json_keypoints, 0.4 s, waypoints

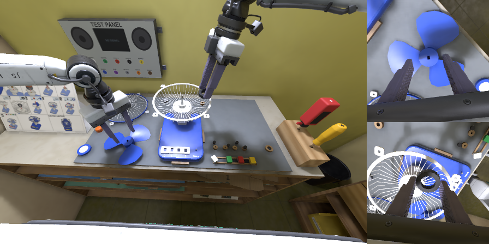R 521 -60 235, -5 20 -98, -98 -21 0, 47. L 419 251 89, 0 0 -100, -79 62 0, 59. Camera 147 3 490, 65 3 -76, 4 -100 0
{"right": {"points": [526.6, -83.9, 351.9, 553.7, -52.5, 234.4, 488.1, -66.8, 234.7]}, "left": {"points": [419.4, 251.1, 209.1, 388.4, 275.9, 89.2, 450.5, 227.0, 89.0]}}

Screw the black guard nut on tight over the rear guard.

{"right": {"points": [542.7, -8.6, 356.5, 567.7, 19.7, 239.0, 510.8, 11.8, 239.0]}, "left": {"points": [419.6, 251.6, 209.0, 388.6, 276.3, 89.1, 450.7, 227.3, 89.0]}}
